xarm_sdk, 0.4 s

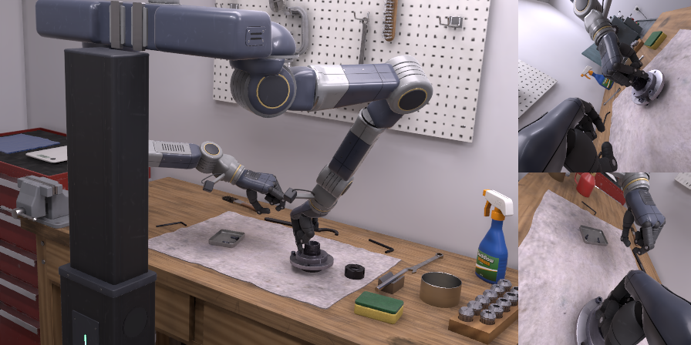R 420 -102 64, 0 0 -100, 47 88 1, 0, tips 21 43 81, 18 41 122, 6 43 74, -10 40 66, -22 39 60. L 502 38 101, 40 -32 -86, -15 90 -40, 9, tips 18 -30 106, 18 -64 108, 6 -44 74, -10 -40 66, -21 -39 60. Base. Camera -932 -957 677, 78 57 -26, 60 -80 4
right.set_servo_cartesian([419.5, -102.2, 63.5, 179.7, 0.0, 152.1])
right.set_gripper_position(0)
right.move_thumb(21.3, 42.9, 80.6)
right.move_index(18.3, 41.4, 122.2)
right.move_middle(5.8, 43.3, 74.2)
right.move_ring(-9.9, 40.3, 65.8)
right.move_little(-22.3, 38.9, 59.7)
left.set_servo_cartesian([501.7, 38.3, 101.4, -155.0, 18.3, -162.5])
left.set_gripper_position(76)
left.move_thumb(18.1, -30.1, 106.1)
left.move_index(17.8, -63.7, 107.6)
left.move_middle(6.2, -43.8, 74.4)
left.move_ring(-9.9, -39.9, 65.9)
left.move_little(-21.0, -38.9, 59.7)
base.move(0.0, 0.0, 0.0)

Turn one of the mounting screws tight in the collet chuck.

right.set_servo_cartesian([419.5, -103.7, 57.0, 179.9, 0.1, 133.8])
right.move_thumb(21.5, 43.9, 79.9)
right.move_index(16.3, 54.8, 126.1)
right.move_middle(5.8, 43.3, 74.1)
right.move_ring(-9.8, 39.9, 66.3)
right.move_little(-22.2, 38.6, 60.2)
left.set_servo_cartesian([502.4, 38.5, 101.1, -155.0, 18.2, -162.5])
left.set_gripper_position(75)
left.move_thumb(18.2, -30.9, 106.1)
left.move_index(17.8, -63.5, 107.5)
left.move_middle(6.2, -43.1, 73.7)
left.move_ring(-10.0, -40.2, 65.1)
left.move_little(-20.7, -38.8, 59.8)
base.move(0.0, 0.1, 0.0)
